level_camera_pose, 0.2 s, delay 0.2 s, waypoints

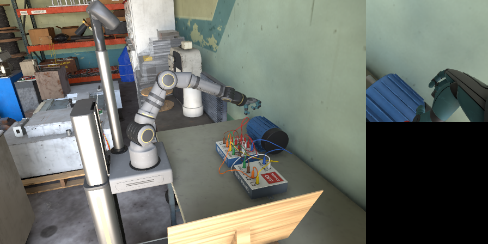R 349 529 1271, 32 92 22, 90 -37 24, 28, tips 13 11 91, 13 67 91, 6 36 62. Base. Camera 764, -2 41 91, 100 6 0
R587632568532592522590463524028t500500500i500500500m500500500 B500500500

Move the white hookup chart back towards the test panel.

R589620538507594534600491502029t499500500 B500501500
